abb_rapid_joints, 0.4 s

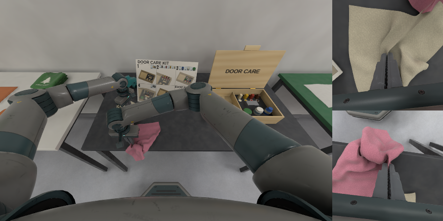R joints 72 -10 -102 95 -112 84 -71, 405 199 36, 6 1 -100, 1 100 1, 2. L joints 70 38 -89 84 -103 79 -69, 640 254 14, -5 -1 -100, -89 45 4, 2. Torso joints 764. Base. Head 0 52. Camera 129 2 682, 61 0 -79, 0 -100 0
T_ROB_R: MoveAbsJ [71.7,-10.4,-101.6,95.0,-112.3,84.4,-70.8], vmax, fine, tool0;
T_ROB_R: g_MoveTo 2.5;
T_ROB_L: MoveAbsJ [70.0,37.7,-89.0,84.3,-102.8,78.9,-69.0], vmax, fine, tool0;
T_ROB_L: g_MoveTo 2.0;
Set_torso [763.9];
Set_base [0.0,0.0,0.0];
Set_head [0.0,51.9];

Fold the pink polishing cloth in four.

T_ROB_R: MoveAbsJ [71.4,-11.3,-100.5,95.0,-108.6,85.2,-71.0], vmax, fine, tool0;
T_ROB_R: g_MoveTo 0.0;
T_ROB_L: MoveAbsJ [69.7,37.5,-89.0,83.1,-105.2,77.0,-68.1], vmax, fine, tool0;
T_ROB_L: g_MoveTo 0.0;
Set_base [0.0,-0.1,0.0];
